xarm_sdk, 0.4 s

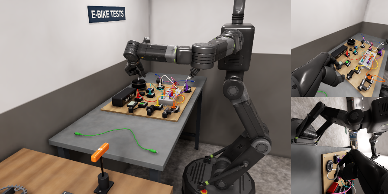R 299 -352 914, 43 44 -79, -64 76 7, 0, tips 11 36 125, 16 58 127, 6 44 63, -10 41 57, -22 41 51. L 434 396 1115, -29 -50 -82, -86 51 0, 11, tips 15 -29 125, 15 -66 126, 6 -43 74, -10 -40 66, -22 -39 59. Base. Camera -9 1461 1421, 35 -87 -35, -93 -36 -2
right.set_servo_cartesian([299.2, -352.0, 914.0, 174.7, 37.8, -143.1])
right.set_gripper_position(0)
right.move_thumb(11.1, 36.0, 125.3)
right.move_index(15.6, 57.9, 126.6)
right.move_middle(6.1, 44.2, 63.0)
right.move_ring(-10.1, 41.4, 56.6)
right.move_little(-21.7, 41.4, 51.1)
left.set_servo_cartesian([434.2, 396.2, 1114.7, 179.9, -35.1, -120.4])
left.set_gripper_position(96)
left.move_thumb(15.2, -28.7, 124.6)
left.move_index(15.3, -65.8, 125.6)
left.move_middle(6.5, -43.3, 73.9)
left.move_ring(-9.7, -40.0, 66.1)
left.move_little(-21.5, -38.8, 59.5)
base.move(0.0, 0.0, 0.0)

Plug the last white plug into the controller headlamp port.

right.set_servo_cartesian([319.8, -284.8, 976.1, 176.5, 12.4, -155.0])
right.move_thumb(15.6, 50.2, 121.3)
right.move_index(17.8, 43.9, 121.8)
right.move_middle(6.0, 44.1, 62.9)
right.move_ring(-10.0, 42.9, 55.7)
right.move_little(-21.2, 40.8, 51.5)
left.set_servo_cartesian([434.4, 396.5, 1114.4, 179.9, -35.2, -120.4])
left.set_gripper_position(97)
left.move_thumb(15.1, -27.9, 124.6)
left.move_index(15.3, -65.4, 125.5)
left.move_middle(6.4, -43.2, 74.0)
left.move_ring(-9.7, -40.0, 66.2)
left.move_little(-21.3, -38.8, 59.5)
base.move(-0.1, 0.0, 0.0)
